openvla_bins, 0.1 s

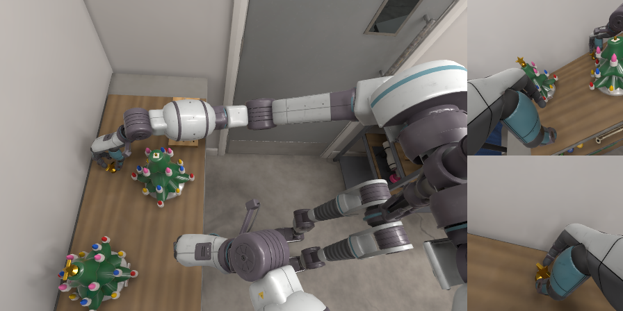R -465 36 991, -18 66 73, -98 -21 -4, 16, tips 22 32 153, 23 84 155, 9 54 93. L -92 243 678, -11 39 91, 99 2 11, 30, tips 22 -23 153, 22 -93 155, 9 -54 93. Base. Camera 995, 10 -45 -88

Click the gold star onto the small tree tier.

128 128 128 128 128 128 27 128 130 128 129 126 128 128 128 128 128 128 128 128 128 128 65 128 128 128 128 128 128 128 128 128 128 128 128
